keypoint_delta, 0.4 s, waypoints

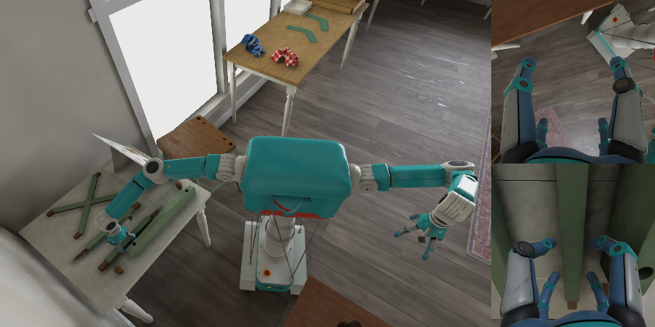R -570 1261 519, 1 100 0, 21 0 -98, 68, tips 0 -41 123, 41 0 123, 0 41 123, -41 0 123. L 611 904 394, 0 100 0, -100 0 9, 126, tips 0 73 123, 73 0 123, 0 -73 123, -73 0 123. Base. Camera 1302, 1 78 62, 100 -1 0

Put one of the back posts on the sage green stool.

R501523500498500504499500495t500500500i500500500m500500500r500500500 L500500500 B500500500
